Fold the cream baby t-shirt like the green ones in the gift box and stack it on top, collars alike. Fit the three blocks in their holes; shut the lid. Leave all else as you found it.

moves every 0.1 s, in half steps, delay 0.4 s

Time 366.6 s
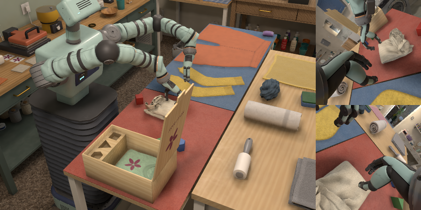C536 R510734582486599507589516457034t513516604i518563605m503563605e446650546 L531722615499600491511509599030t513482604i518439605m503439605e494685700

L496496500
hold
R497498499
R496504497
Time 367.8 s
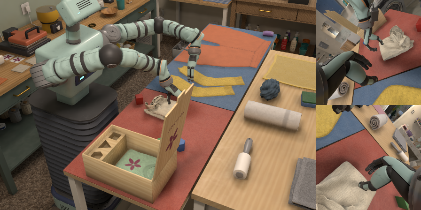C536 R512740582485599508587517454034t513516604i518563605m503563605e448655547 L534722615499600491514509599030t513482604i518439605m503439605e495686698

R497516499
hold
R497500499
hold
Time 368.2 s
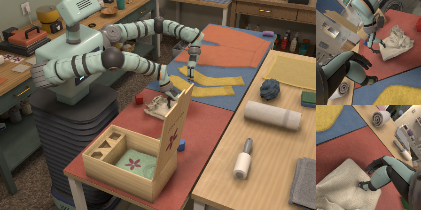C536 R512746582485599508587517454035t513516604i518563605m503563605e449658548 L534722615499600491514509599030t513482604i518439605m503439605e495686698

hold
hold
hold
hold
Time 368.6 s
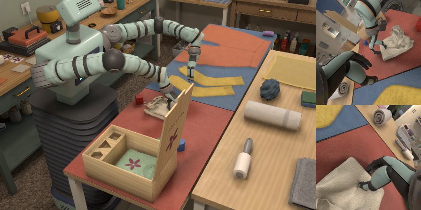C536 R512748582485599508587517454035t513516604i518563605m503563605e450659548 L534722615499600491514509599030t513482604i518439605m503439605e495686698

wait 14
Rt501499500
hold
hold
hold
hold
hold
Rt500501500
hold
hold
hold
hold
hold
hold
hold
hold
hold
hold
hold
hold
hold
R497500499
R497502499
R497502499
hold
hold
Rt500503500i500497500m500497500
Rt500505500i500496500m500495500
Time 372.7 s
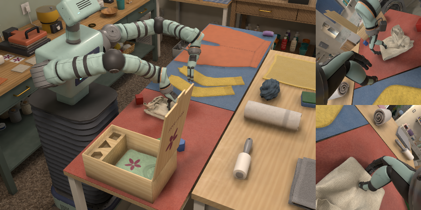C536 R512748582485599508587517454035t513515604i518563605m503563605e450660548 L534722615499600491514509599030t513482604i518439605m503439605e495686698

Ri500496500
Rt500505500i500496500m500495500
Rt500505500i500496500m500495500
Ri500496500m500495500
Rt501506500i500496500m500495500
Rt501506500i500496500m500495500
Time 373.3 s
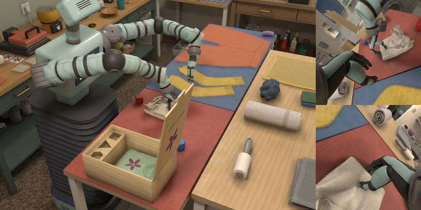C536 R512748582485599508587517454029t512517605i518560605m503558605e450660548 L534722615499600491514509599030t513482604i518439605m503439605e495686698

Rt501507500i500496500m500495500
Rt501507499i500496500m500495500
Ri500496500m500495500
Rt501503499i500495500m500495500
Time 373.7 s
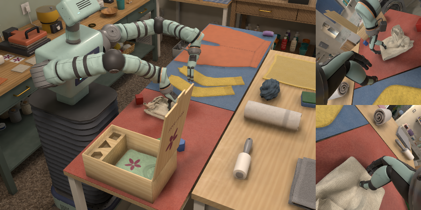C536 R512748582485599508587517454022t512519605i518555605m503553605e450660548 L534722615499600491514509599030t513482604i518439605m503439605e495686698

Ri500495500m500494500
Ri500495500m500494500
Ri500495500m500494499
Ri500494500m500493499
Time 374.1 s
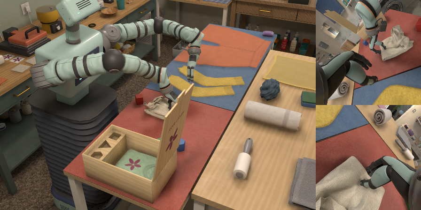C536 R512748582485599508587517454014t512522605i518551605m503548606e450660548 L533722615499600491514509599030t513482604i518439605m503439605e495686698

Ri500494499
Ri500493498
Rt501509499i499495498m501496498
Rt502518495i499490496m501494496
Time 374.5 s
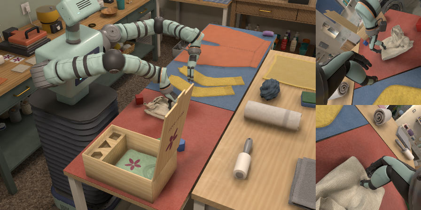C536 R512748582485599508587517454011t512521605i518546606m503543606e450660548 L534722615499600491514509599030t513482604i518439605m503439605e495686698

Rt503527491i498485493m501491494
Rt503528489i498484492m501490494
Rt503527490
hold
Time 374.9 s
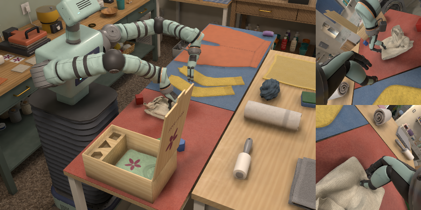C536 R512748582485599508587517454006t512522605i518541605m503540606e450660548 L534722615499600491514509599030t513482604i518439605m503439605e495686698

hold
Rt503527490
hold
hold
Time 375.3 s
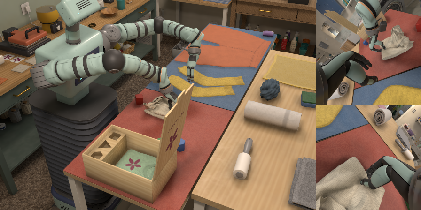C536 R512748582485599508587517454003t512524605i518540605m504540606e450660548 L534722615499600491514509599030t513482604i518439605m503439605e495686698

Ri498485492
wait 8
R496492500
R494482501498500496500e497486508
R494472501497500495500e495476512
R492466502497500495500
R492462502497500495500t503527490
R492464502497500495500
